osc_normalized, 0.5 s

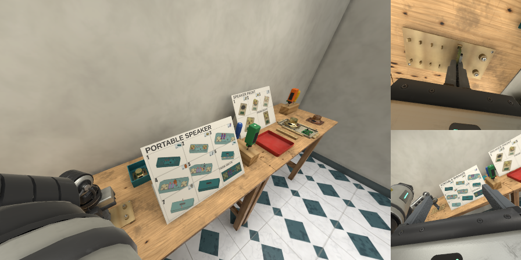R 264 -243 404, 42 91 -7, 87 -42 -25, 110. L 103 430 39, 0 0 -100, 92 -39 0, 2. Base. Head 34 34. Camera 113 50 560, 68 47 -56, 57 -83 0

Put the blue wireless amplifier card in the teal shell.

[0.000, 0.000, 0.000, 0.000, 0.000, 0.000, -1.00, 0.234, 0.076, 0.283, 0.000, 0.000, 0.000, 1.00, 0.000, 0.000, 0.000, 0.000, 0.000]
